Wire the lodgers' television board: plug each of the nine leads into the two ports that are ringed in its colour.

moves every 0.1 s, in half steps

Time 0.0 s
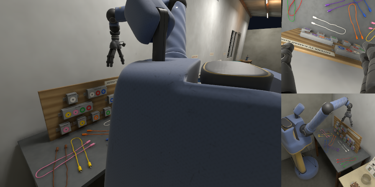C519 R451529534500600501456501410152t500408677i515590678m485590678e556437495

R501496497
hold
hold
R502498495
hold
hold
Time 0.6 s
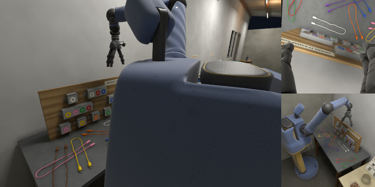C519 R451529534500600500456500410152t500408677i515590678m485590678e556437495

hold
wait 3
R501494497
R501488497e498494505
R500478496e498484505
R500468496e499474507
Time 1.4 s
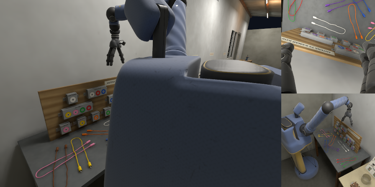C519 R451526534500600500456500410152t500408677i515590678m485590678e556435495

R502460495e499468507
R503452497e497462503
R501446497e497458499
R501448497e496458500
R500454496e497460503
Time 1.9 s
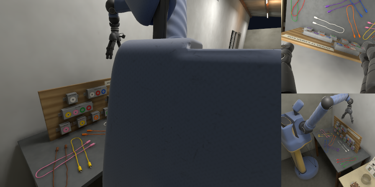C519 R451514534500600500456500410152t500408677i515590678m485590678e556424494

R500458496e498462505
R501456497e498462505
R503454497e498462505
R503452497e498462505
R500456496e498462505
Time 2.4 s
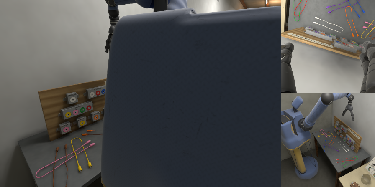C519 R451503534500600500456500410152t500408677i515590678m485590678e556412494

R500456496e498462505
R500456496e499462507
R503454497e499462507
R503454497e498460505
R502454495e497460503
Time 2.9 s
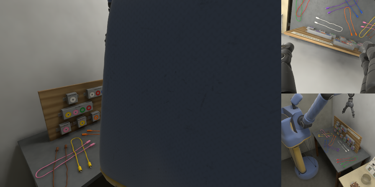C519 R451490534500600500456500410152t500408677i515590678m485590678e556401494

R500456496e498462505
R500456496e499464507
R501454497e498462505
R501454497e498462505
R502456495e498462505
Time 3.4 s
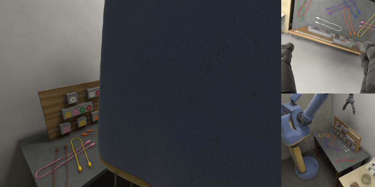C519 R451479535500600500456500410152t500408677i515590678m485590678e556389494

R502456495e498462505
R502456495e498462505
R500454496e498462505
R501458497e496464506
R501464497e498466510
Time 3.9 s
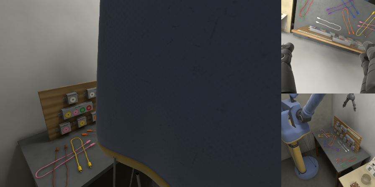C519 R451468535500600500456500410152t500408677i515590678m485590678e556378494

R502474495e500474513
R502482495e500486509
hold
hold
hold
hold
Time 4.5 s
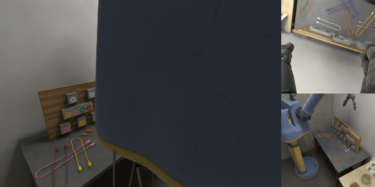C519 R451466534500600500456500410152t500408677i515590678m485590678e556374495

hold
B497498503
B490494511
B481488521
B473483530
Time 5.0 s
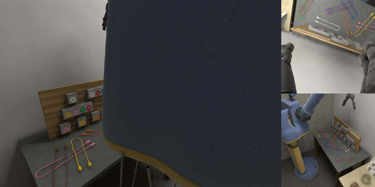C519 R449466532500600500460500408152t500408677i515590678m485590678e557374497

B465478538
B459473546
B453468553
B448465558
B445463561
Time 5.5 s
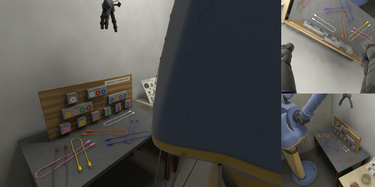C519 R445466519500600500478500402152t500408677i515590678m485590678e557374505

B444462563
B444462563
B445463562
B447465559
B451467554
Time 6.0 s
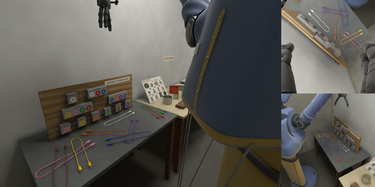C519 R443466504500600500501500400152t500408677i515590678m485590678e554374514

B457471548
B463475542
B470480534
B478486524
B487492514
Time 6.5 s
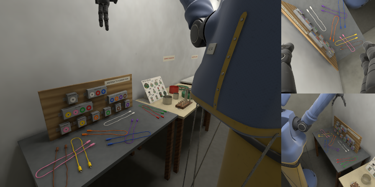C519 R443466495500600500514500401152t500408677i515590678m485590678e552374520

hold
hold
hold
hold
hold
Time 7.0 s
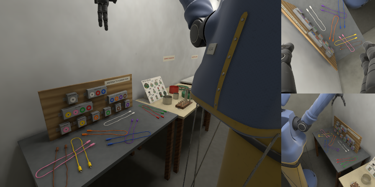C519 R443466494500600500514500401152t500408677i515590678m485590678e552374521

hold
hold
hold
hold
R515518489t500506500i500494500m500494500
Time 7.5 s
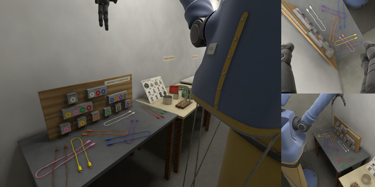C519 R443466494500600500514500401152t500408677i515590678m485590678e552374521

R532540479501502502500t500512500i500488500m500488500
R549566468499506503500t500511500i500489500m500489500
R561584461497508503500t500509499i500490499m500490499
R566598456498510505500t500507499i500490499m500490499
R568602451500512504500t500506500i500489500m500489500
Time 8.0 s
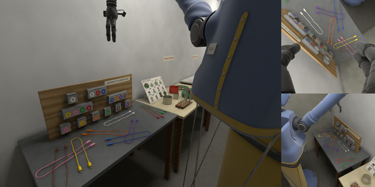C519 R457488485496600501507501400124t500425676i515571678m485571678e557385535

R567602449499510503500t500506500i500488500m500488500
R565598450497508503500t500507500i500488500m500488500
R559586455497508503500t500508500i500488500m500488500
R550568466t500508500i500488500m500488500
R530538479498502501500t500508500i500488500m500488500
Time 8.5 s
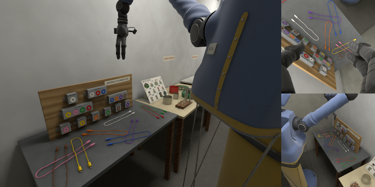C519 R471512475494600501500501400095t500435677i515554678m485554678e555397545

Rt500509500i500488495m500488495
R504498498t500509500i500488490m500488490
Rt500510500i500487483m500487483
Rt500509500i500488487m500488487
Rt500512493i500489492m500489492
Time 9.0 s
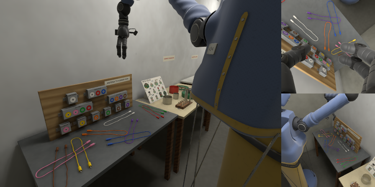C519 R472512475494600500500500400061t500449677i515533661m485533661e555399547

R503496497t500512488i500490498m500490498
R505494496t500512484i500494499m500494499
Rt500512488i500495500m500495500
Rt500509493i500495500m500495500
Rt500507498
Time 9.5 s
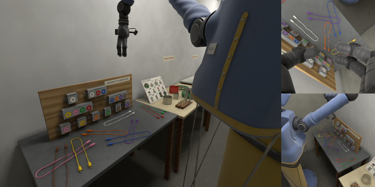C519 R472512474494600500500500400032t500469658i515523660m485523660e555399546

R503496497t500505500
Rt500505500
Ri500499499m500499499
R504498498t500507497i500495498m500495498
R503498501500502500500t500501500i500499500m500499500
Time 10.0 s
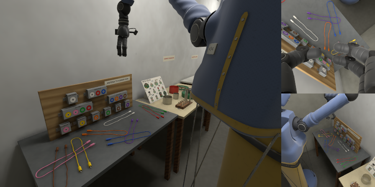C519 R472512475494600500500500400020t500476657i515519659m485519659e555399546

R502500504t500505498i500496499m500496499
R501500506498502501500t500500501i500503501m500503501
R502500508498504501500
R503502512498504501500i500503501m500503501e514518516
R501504513499504503500t500500501e516518517
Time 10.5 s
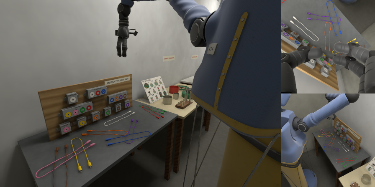C519 R472513478493600498497498400021t500477658i515521660m485521660e557401549

R500504515497506503500e517522518
R501506517496506502500
R499508518496506502500
R498510521496508502500e515530524
R499510522496508502500e520530524
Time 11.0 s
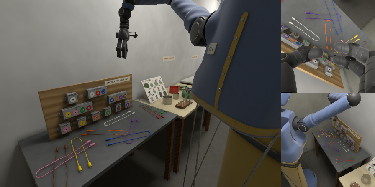C519 R471516483491600495491494401021t500477659i515521660m485521660e561407554

R501514522497508503500e520534524
R501516522497508503500e521538526
R499516522495508503500e519542527
R498518525495508503500e522544527
R500524524495508503500
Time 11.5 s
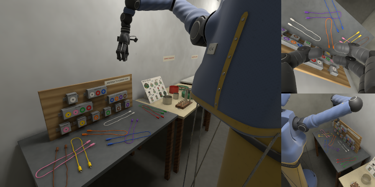C519 R470521490489599491484489402021t500477659i515521660m485521660e566416560

R501526522495508503500
R500528520494510501500
R498530521496510500500
R498534519495508503500
R498536514495508503500e514558525
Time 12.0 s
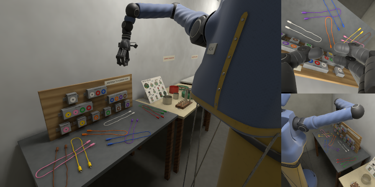C519 R469531496487598485476482405021t500477659i515521660m485521660e571428566

R500538513494508501500e509562524
R499540512493508499500e506560522
R497544508494506501500e504560518
R495546503494506501500e501560517
R495548498494506501500e498560514
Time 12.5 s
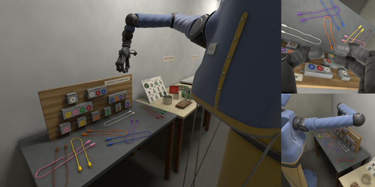C519 R467543499486597479470476408021t500477659i515521660m485521660e572445572

R494548496496506500500e496562515
R495550494495504498500e492560512
R493552490495502498500e490558511
R493554485495502498500e486556509
R491552480496502500500e485554507
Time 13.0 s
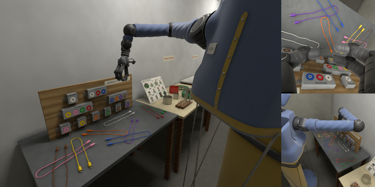C519 R465558497487596474466471410021t500477659i515521660m485521660e568462575

R491554476497502497500e478554506
R492554473497500497500e475552503
R491554471497500497500e471550498
R488550468497500499500e471546498
R490550465499498498500
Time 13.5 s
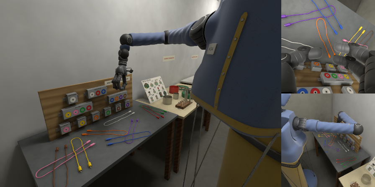C519 R462572491489595471466469411021t500477659i515521660m485521660e560478575

R489548463499496498500
R489546461499496498500
R488546459500496500500e459536492
R490544459502494499500e456528490
R488544455502494499500e451530485
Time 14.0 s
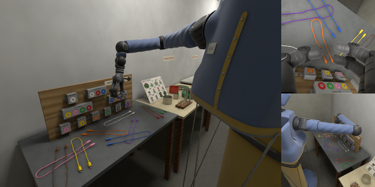C519 R458586481492595470469469410021t500477659i515521660m485521660e549489573

R485548449504492498500e444530484
R484540457504492498500e448524482
R488536459504492498500e450520481
R490534459504492500500e451518481
R489528463505492502500e453514480
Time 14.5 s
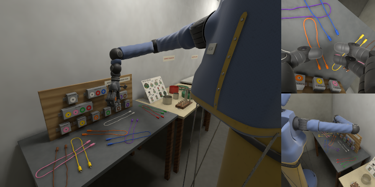C519 R454597469496596472476472407021t500477659i515521660m485521660e534496568

R489526467507492501500e453510480
R489524467506492499500e453506480
R488522470506492499500e452502478
R487520473507492501500e454500477
R488518475508492503500e456500476
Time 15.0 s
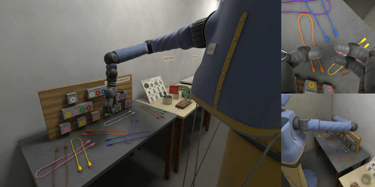C519 R450604462498597477482477404021t500477659i515521660m485521660e520497561

R490518478510494502500e459498479
R492514482510494502500e462494480
R490512483508492503500e464494479
R489510485507492501500e463492477
R490510487509494500500e463492477
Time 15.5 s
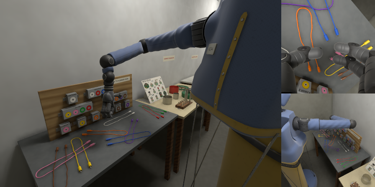C519 R446609458498599485490485402021t500477659i515521660m485521660e509496555

R489506490510494502500e466490478
R490506492508494503500e472488482
R491504495508494503500e475488483
R491502495508494503500e478490486
R492502497508496503500e477488484
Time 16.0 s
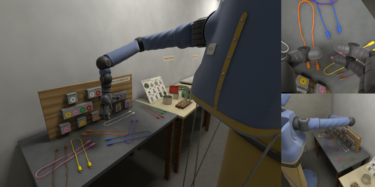C519 R443611457496600492495492400021t500477659i515521660m485521660e500493550

R492502497508496503500
R494500496507496501500e480492485
R495500498505496502500
R493500499505496502500e486492489
R496498500505498502500
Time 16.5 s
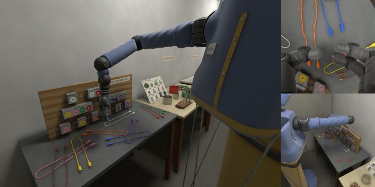C519 R440612457495600498499498400021t500477659i515521660m485521660e495490546

R496496500503498503500e493490494
R497498499503498501500e493492494
Re497496497
hold
R502496499
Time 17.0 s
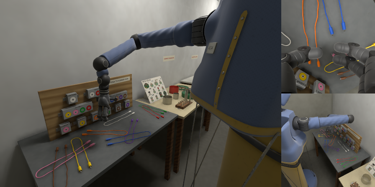C519 R439612457494600499500499400021t500477659i515521660m485521660e493488545

R502498499
hold
hold
R486504509
R466512522
R445520539
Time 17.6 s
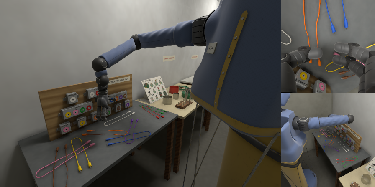C519 R435614460494600499500499400021t500477659i515521660m485521660e493489544

R428526549496498502500
R419534557495498503500e503510503
R416538561492498502500e499512498
R421548558492500502500e491522491
R433558551495500503500e487528486
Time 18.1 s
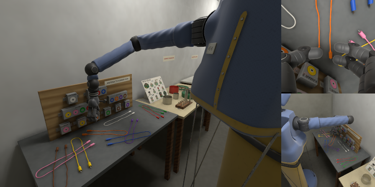C519 R414624475495600494501494400021t500477659i515521660m485521660e492492543

R460566532495498504500e487532486
R481562516e490534487
R496552506499500503500
R502538499
R505518497
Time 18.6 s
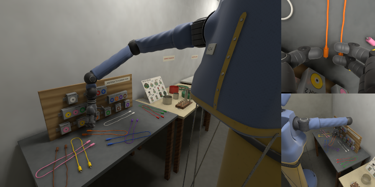C519 R408639480495599491502491400021t500477659i515521660m485521660e490499540

R504502498
hold
hold
R497512499506490499500
R493528499512478501500
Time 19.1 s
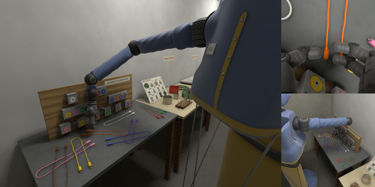C519 R408642480494600493504493400021t500477659i515521660m485521660e489500539

R490536498512476501500
R492536497510480502500
R497530499507488501500
R501520497
R499508498501500502500
